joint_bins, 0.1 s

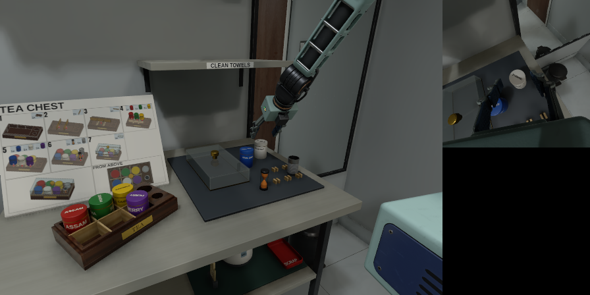R joints 17 55 21 94 48 -15 119, 744 -25 118, 67 -3 -74, -4 -100 0, 74. Torso joints 437. Camera -45 353 393, 90 -24 -36, -26 -97 0

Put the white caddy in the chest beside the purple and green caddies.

128 132 129 124 126 127 128 137 128
